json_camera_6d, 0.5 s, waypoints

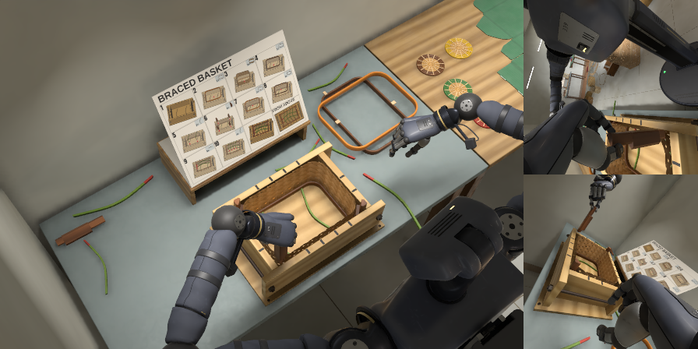R 389 -59 1727, -30 54 78, -93 0 -36, 23, tips 16 20 125, 15 72 126, 7 43 74, -10 40 66, -21 39 60. L 47 148 1499, 10 6 99, -98 -18 11, 8, tips 18 -30 124, 15 -62 125, 7 -45 62, -10 -43 56, -21 -38 54. Base. Camera 2410, 0 -52 -86
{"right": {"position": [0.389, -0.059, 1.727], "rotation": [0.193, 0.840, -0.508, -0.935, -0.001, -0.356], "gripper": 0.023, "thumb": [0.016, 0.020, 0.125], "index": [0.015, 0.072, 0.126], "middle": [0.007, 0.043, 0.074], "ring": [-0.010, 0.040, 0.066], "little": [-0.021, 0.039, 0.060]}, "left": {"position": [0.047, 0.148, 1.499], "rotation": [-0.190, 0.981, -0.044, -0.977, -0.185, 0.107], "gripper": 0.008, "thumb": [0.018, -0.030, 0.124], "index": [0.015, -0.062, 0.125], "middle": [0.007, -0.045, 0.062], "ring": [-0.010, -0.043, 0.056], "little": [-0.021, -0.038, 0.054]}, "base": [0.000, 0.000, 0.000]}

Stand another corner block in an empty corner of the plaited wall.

{"right": {"position": [0.389, -0.059, 1.727], "rotation": [0.193, 0.840, -0.508, -0.934, -0.001, -0.356], "gripper": 0.023, "thumb": [0.016, 0.021, 0.125], "index": [0.016, 0.072, 0.126], "middle": [0.007, 0.043, 0.074], "ring": [-0.010, 0.040, 0.065], "little": [-0.021, 0.039, 0.059]}, "left": {"position": [0.048, 0.150, 1.511], "rotation": [-0.226, 0.974, -0.010, -0.969, -0.224, 0.103], "gripper": 0.000, "thumb": [0.018, -0.045, 0.119], "index": [0.018, -0.047, 0.120], "middle": [0.007, -0.045, 0.062], "ring": [-0.010, -0.043, 0.056], "little": [-0.020, -0.038, 0.055]}, "base": [0.000, 0.000, 0.000]}
